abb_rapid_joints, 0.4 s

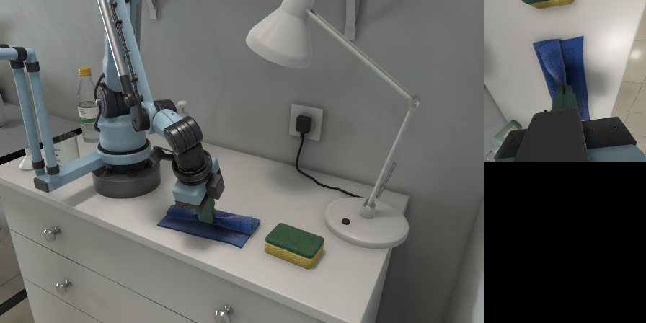R joints 26 19 148 18 102 -32, 271 -58 835, -5 37 -93, 13 -92 -37, 4. Camera 656 -615 1279, -44 79 -43, 87 50 3
MoveAbsJ [25.9,19.2,148.4,18.4,101.9,-32.2], vmax, fine, tool0;
g_MoveTo 3.5;

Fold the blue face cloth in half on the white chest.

g_MoveTo 29.5;
